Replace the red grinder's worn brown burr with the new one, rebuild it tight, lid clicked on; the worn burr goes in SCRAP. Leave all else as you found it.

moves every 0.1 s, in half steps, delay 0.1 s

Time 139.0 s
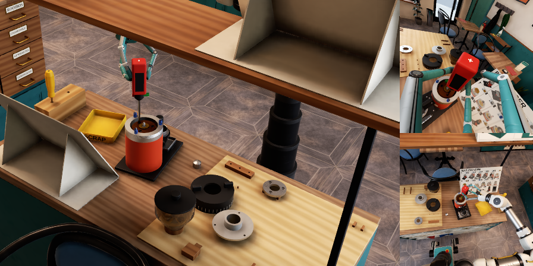C536 R461713606516549415401503483030t500461698i511509695m494509695e474679754

Ri486469487m507469489
hold
hold
hold
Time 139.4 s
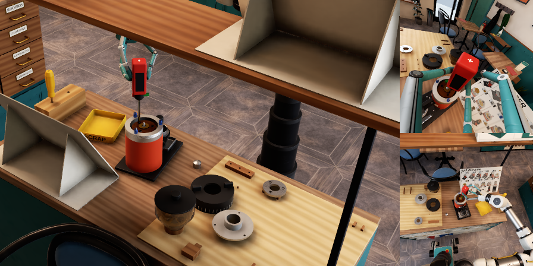C536 R461713606516549415401503483030t500461698i511509695m494509695e474679754

hold
hold
hold
R503510499
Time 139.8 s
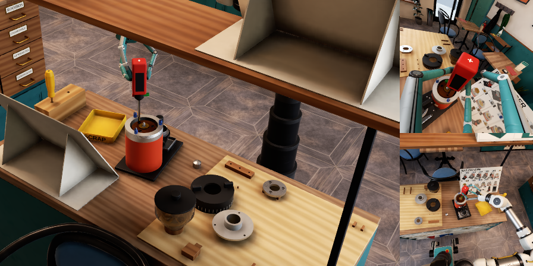C536 R461713606516549415401503483030t500460698i511509695m494509695e474679754

hold
hold
hold
R504508500
